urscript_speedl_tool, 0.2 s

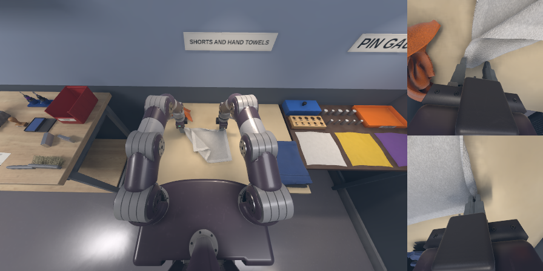R 127 798 553, 0 100 4, 0 -4 100, 4. L -151 798 555, 1 100 4, 0 4 -100, 40. Base. Head 0 58. Camera 1630, 0 85 53, 100 0 0

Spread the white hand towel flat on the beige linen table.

speedl(in_tool([0.000, 0.000, 0.000, 0.00, 0.00, 0.00]), a=5) # right
rq_move(255) # right
speedl(in_tool([0.000, 0.004, 0.001, 0.00, 0.00, 0.00]), a=5) # left
rq_move(146) # left
set_base([0.000, 0.000, 0.00])
set_head([0.00, 0.00])
